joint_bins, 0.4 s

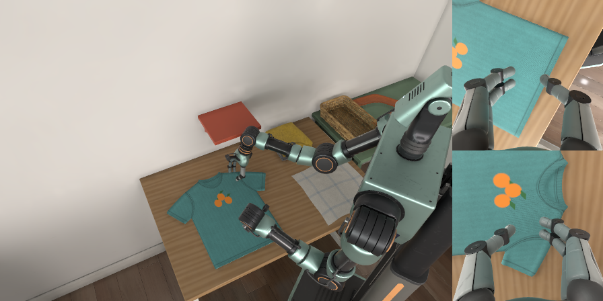R joints 37 -15 59 -1 -84 43, 644 -55 96, 20 23 -95, 82 -58 3, 39, tips 0 -29 145, 12 27 147, -12 27 147. L joints 1 -2 112 20 -108 -7, 426 143 98, 7 -36 -93, -97 21 -15, 40, tips 0 29 145, 12 -28 147, -12 -28 147. Torso joints 771. Base. Camera 148 765 1297, 37 -57 -74, -85 -52 -3

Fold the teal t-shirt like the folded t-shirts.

126 128 133 128 126 127 79 128 128 128 128 128 128 128 128 128 126 127 131 127 127 128 81 128 128 128 128 128 128 128 128 128 128 195 141 170
